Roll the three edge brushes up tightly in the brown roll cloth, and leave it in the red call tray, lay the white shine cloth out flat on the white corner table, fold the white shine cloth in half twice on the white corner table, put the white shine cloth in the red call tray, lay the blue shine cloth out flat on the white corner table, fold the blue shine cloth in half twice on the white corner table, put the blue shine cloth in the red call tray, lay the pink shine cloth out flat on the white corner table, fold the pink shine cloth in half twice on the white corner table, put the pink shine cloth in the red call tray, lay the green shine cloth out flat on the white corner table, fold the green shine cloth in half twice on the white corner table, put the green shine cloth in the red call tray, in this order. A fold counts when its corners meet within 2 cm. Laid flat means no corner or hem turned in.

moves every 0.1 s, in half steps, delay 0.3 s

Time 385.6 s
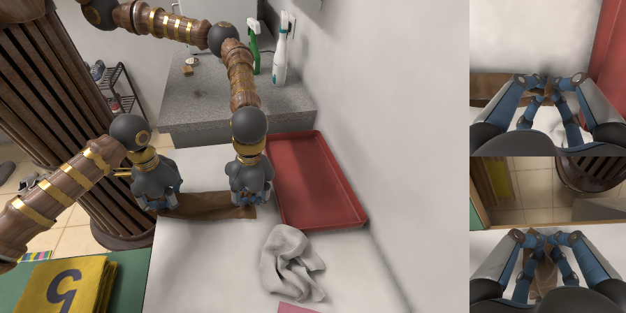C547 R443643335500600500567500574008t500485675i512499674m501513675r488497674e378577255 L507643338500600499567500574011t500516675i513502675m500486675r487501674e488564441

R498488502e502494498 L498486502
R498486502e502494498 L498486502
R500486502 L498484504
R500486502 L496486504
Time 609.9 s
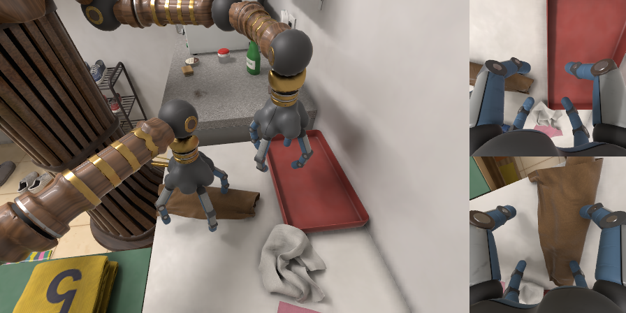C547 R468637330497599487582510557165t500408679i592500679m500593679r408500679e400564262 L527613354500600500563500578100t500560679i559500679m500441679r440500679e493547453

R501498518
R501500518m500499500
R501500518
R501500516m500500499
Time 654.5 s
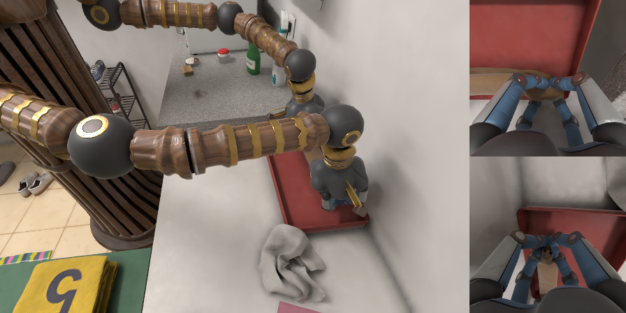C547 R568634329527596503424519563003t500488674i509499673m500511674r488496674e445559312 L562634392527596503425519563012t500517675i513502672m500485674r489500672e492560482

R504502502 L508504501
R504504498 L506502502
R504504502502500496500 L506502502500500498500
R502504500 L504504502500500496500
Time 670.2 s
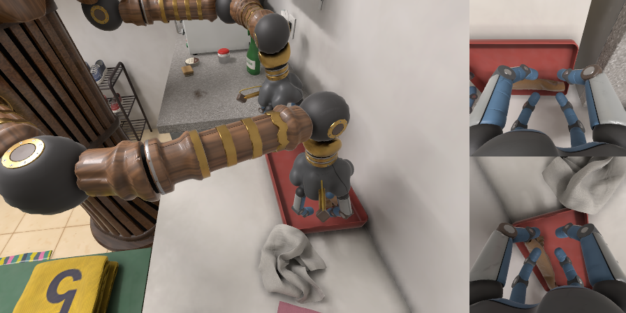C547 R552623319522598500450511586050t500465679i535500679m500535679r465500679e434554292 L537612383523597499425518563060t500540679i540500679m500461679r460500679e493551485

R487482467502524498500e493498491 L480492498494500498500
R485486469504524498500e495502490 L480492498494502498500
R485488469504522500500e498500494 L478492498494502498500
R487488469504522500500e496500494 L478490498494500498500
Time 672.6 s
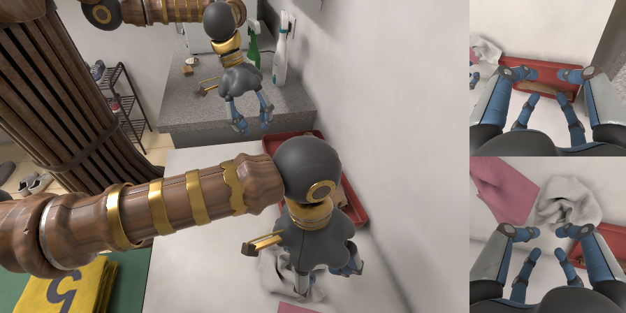C547 R539618283524597492551494586050t500465679i535500679m500535679r465500679e417553273 L511604378529592473429540558060t500540679i540500679m500460679r460500679e489558499

R493500491502510500500 L492496501498500500500
R496500494502508500500 L492496501
R498498498 L494498500498500500500
hold
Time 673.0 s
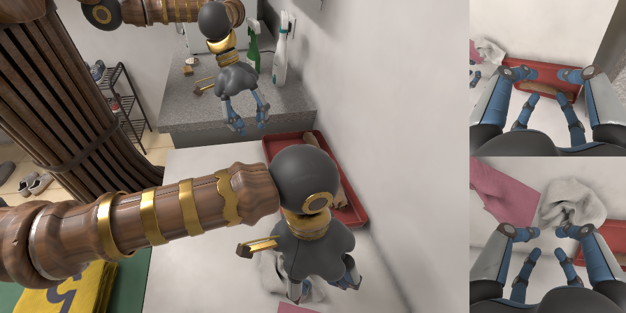C547 R537619279524597492560492580050t500465679i535500679m500535679r465500679e416554272 L509603377530591471429541557060t500540679i540500679m500460679r460500679e489558500

hold
hold
R500506498t500506500i495500500m500495500r505500500
R504514496t500511500i489500500m500489500r511500500
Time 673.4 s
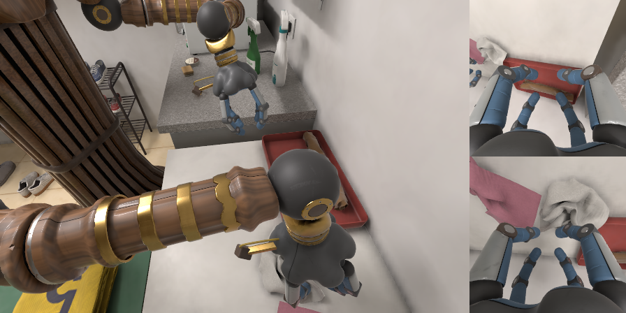C547 R537619279524597492562491578050t500465679i535500679m500535679r465500679e416554272 L508603377530591470429542556060t500540679i540500679m500460679r460500679e489558500

R505520492500500502500t500511500i489500500m500489500r511500500
R507524489t500505498i492500497m500492497r508500497
R509528489500500502500t500502500i499500500m500498500r502500500
R509528487t500503498i496500498m500496498r505500498
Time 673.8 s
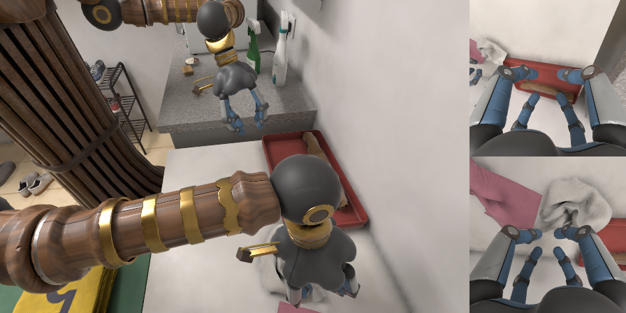C547 R538622277523597492562492578032t500475679i527500679m500527679r473500679e417556274 L508603377530591471429542556060t500540679i540500679m500460679r460500679e489558500

R509526487500500502500t500510496i488500494m500487494r513500494
R509524489t500499500i501500500m500501500r499500500
R507520491t500503499i496500498m500495498r505500498
R504514496498502500500t500495503i507500504m500506504r493500504
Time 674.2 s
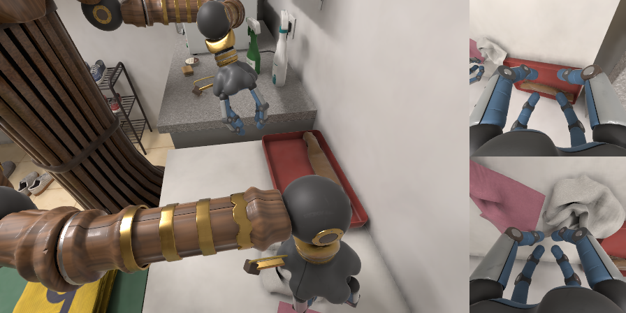C547 R541629274521598493562492578020t500480677i520500676m500520676r481500676e421559277 L508603377530591471429542556060t500540679i540500679m500460679r460500679e489558500

R500504500t500501500i500500501m500499500r501500500
R498498500t500505497i493500496m500493496r508500496
R496496500500500500500t500499501i502500501m500502501r498500501
Rt500496502i504500503m500505503r495500503
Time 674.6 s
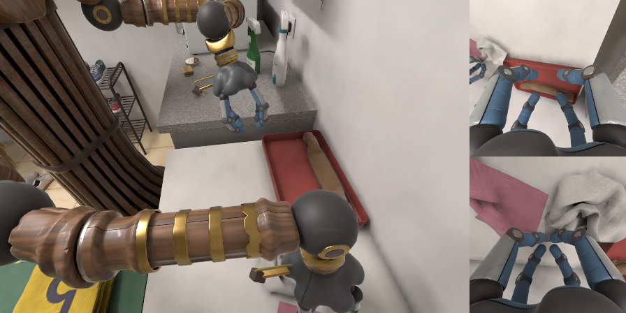C547 R542632273520598493563493578021t500479678i521500677m500520677r480500677e423560279 L508603377530591471429542556060t500540679i540500679m500460679r460500679e489558500

R498498500t500495503
Ri502500502
hold
hold
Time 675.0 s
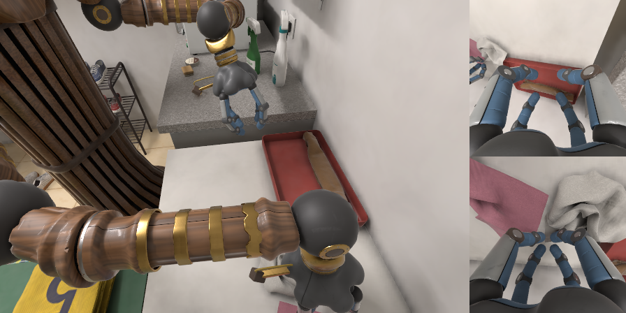C547 R542632273520598493563493578024t500478678i522500678m500521678r479500678e423560279 L508603377530591470429542556060t500540679i540500679m500460679r460500679e489558500

hold
R500504500e513498513
R502514500
R504518502
R502520502
R502518500
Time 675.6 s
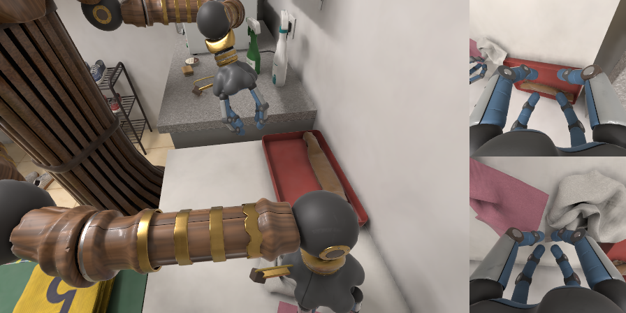C547 R542633272520598493563493578025t500477679i523500679m500522679r478500679e423560280 L508603377530591470429542556060t500540679i540500679m500460679r460500679e489558500

R500518500
R500514502
R500510502
R498504500
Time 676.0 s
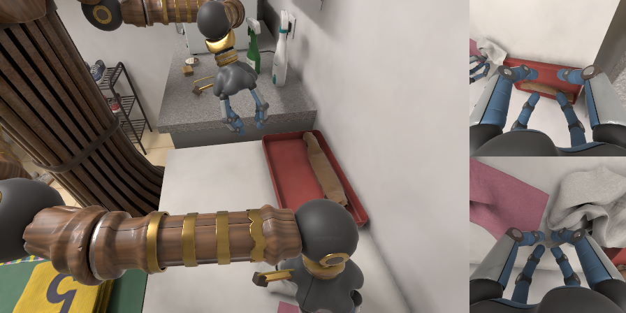C547 R544638272520598493563493578025t500477679i523500679m500522679r478500679e425563282 L508603377530591471429542556060t500540679i540500679m500460679r460500679e489558500

hold
hold
Rt500503500i497500500m500498500r503500500
R498498502t500505500i495500500m500496500r505500500
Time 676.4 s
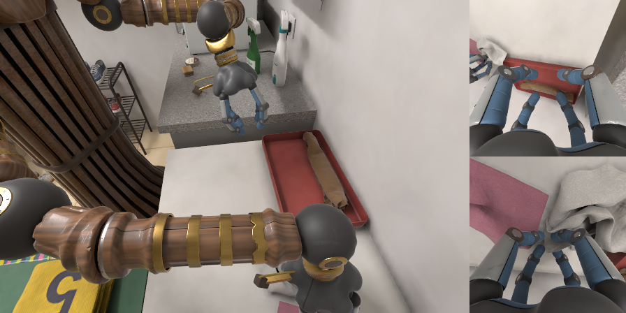C547 R544640272520598493563493578025t500477679i523500679m500522679r478500679e425563282 L508603377530591470429542556060t500540679i540500679m500460679r460500679e489558500

Rt500505500i495500500m500495500
Rt500505500i494500500m500495500r505500500
Rt500505500i494500500m500495500r505500500
Rt500505500i494500500m500495500r505500500
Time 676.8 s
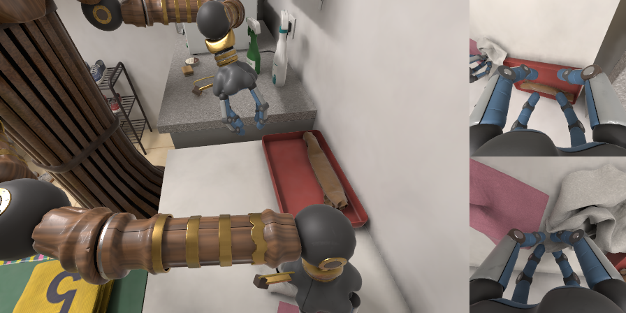C547 R544640272520598493563493578018t500482679i519500679m500519679r481500679e425564282 L508603377530591470429542556060t500540679i540500679m500460679r460500679e489558500

Rt500505500i494500500m500495500r506500500
Rt500505500i494500500m500495500r506500500
Rt500505500i493500499m500494500r506500500
Rt500506499i490500500m500492499r508500500
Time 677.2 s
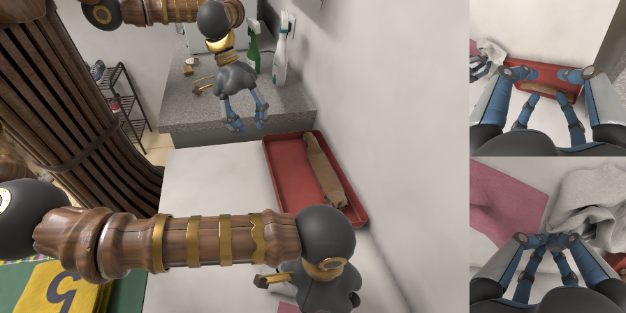C547 R544640272520598493563493578008t500487679i513500680m500515679r486500679e425564282 L508603377530591470429542556060t500540679i540500679m500460679r460500679e489558500

Rt500508499i489500499m500490500r510500500
Rt500510499i492501497m501495497r505500497
Rt500510495i484501493m501486492r515499494
Rt500518489i472501485m502472485r529499485
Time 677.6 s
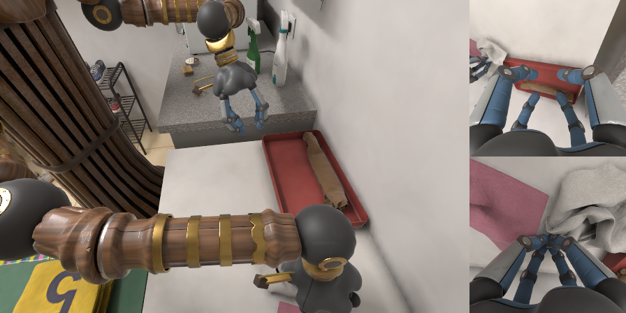C547 R544640272520598493563493578006t500489682i512499684m499514683r488501683e425564282 L508603377530591470429542556060t500540679i540500679m500460679r460500679e489558500

Rt500524483i461501476m502460478r540498477
Rt500526482i458501473m502459475r541499474
Rt500526483m502460474r540499474
Rm502460474
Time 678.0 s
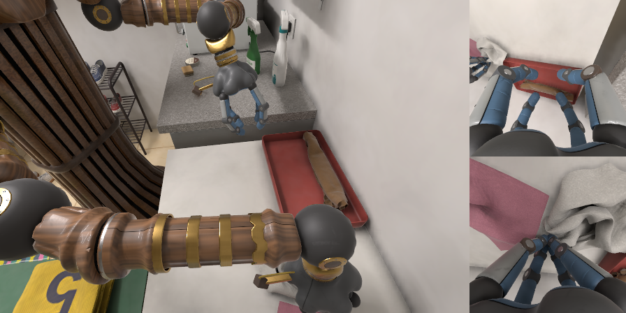C547 R544640272520598493563493578001t500491681i510499684m498512683r491501683e425564282 L508603377530591470429542556060t500540679i540500679m500460679r460500679e489558500

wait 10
R496488504 Lt500494500i495500500m500505500r505500500
R494480504500500498500 L498498500i490500500m500510500
R494472506500500496500 Lt500494500i494500500m500505500r505500500
R494470506500500496500 L496498500t500494500i495500500m500505500r505500500
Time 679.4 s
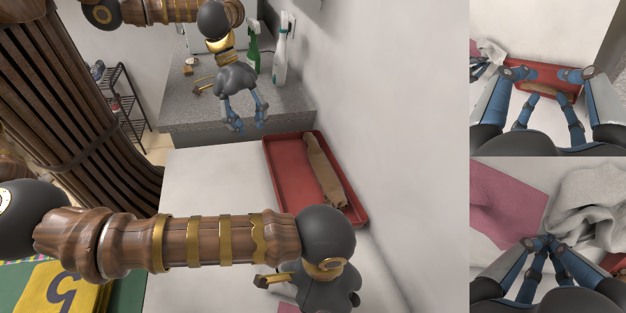C547 R544640272520598493563493578001t500491681i511499684m498512684r491500683e425563282 L508603377530591470429542556060t500540679i540500679m500460679r461500679e489558500

R493464509500500496500 L496498500i497500500m500503500r505500500
R491462509500500496500e495482490 Lt500497499i496500499m500505499r504500499
R493458511500498496500 L496498500t500493497i489500496m500511496r510500496
R493456511500498496500 Lt500500499i499500500m500501500r501500500
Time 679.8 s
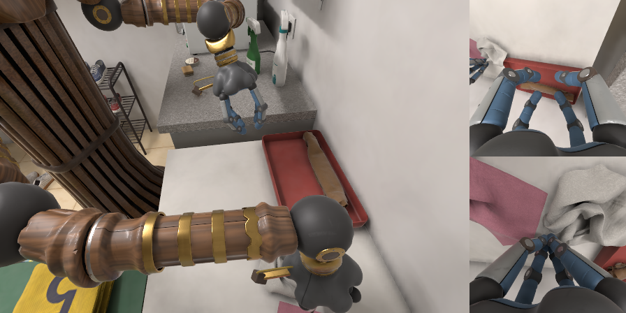C547 R543634273523597492562492578001t500491681i511499684m498512684r491500683e422561278 L508603377530591470429542556044t500531679i532500679m500468679r467500679e489558500

R491458513500500494500 L496500498t500502501m500498501
R489458513500500494500
R489458513502500494500 L496498498t500501501
R487456515502500494500 L496498500
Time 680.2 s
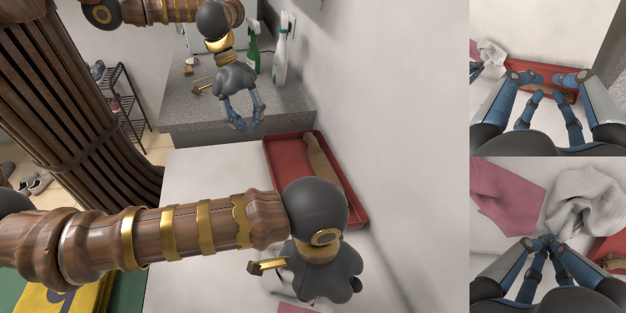C547 R542625275526596492562490578001t500491681i511499684m498512684r491500683e418557274 L508603377530591470429542556034t500527677i526500677m500474677r473500677e489558500

R483454517499500492500e483482483 L494498500500502498500
R480452520499498492500 L494498498
R478450522501498490500 L492498497498504498500
R476448522501500490500 L492500497498506496500
